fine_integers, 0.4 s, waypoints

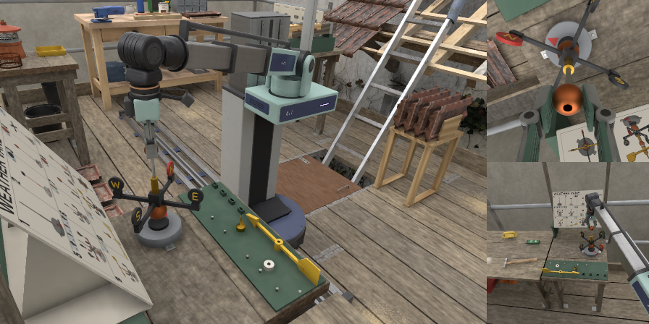R 383 -736 1028, 0 0 -100, 94 -34 0, 32. Base. Camera 1090 -981 1424, -69 51 -51, 57 82 5
38344,-73577,102819,-25707,-17996,-48,3156,0,0,0

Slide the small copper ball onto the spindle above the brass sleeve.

38358,-73589,96803,-25711,-17993,-41,2187,2,0,0
